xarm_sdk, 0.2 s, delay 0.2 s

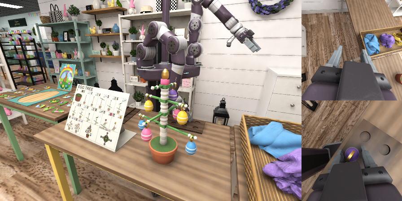R 272 31 791, 0 53 -85, 100 1 1, 57. L 352 412 1224, 68 30 -67, 41 -91 1, 60. Base. Camera 1042 -483 1269, -88 29 -36, 32 95 -1
right.set_servo_cartesian([272.3, 31.0, 791.1, 179.4, -32.1, 90.8])
right.set_gripper_position(518)
left.set_servo_cartesian([351.8, 412.3, 1223.8, 179.3, -47.8, 24.6])
left.set_gripper_position(539)
base.move(0.0, 0.0, 0.0)

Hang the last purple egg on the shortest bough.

right.set_servo_cartesian([272.3, 30.5, 791.0, 179.5, -32.0, 90.8])
right.set_gripper_position(13)
left.set_servo_cartesian([351.9, 412.4, 1223.8, 179.3, -47.8, 24.6])
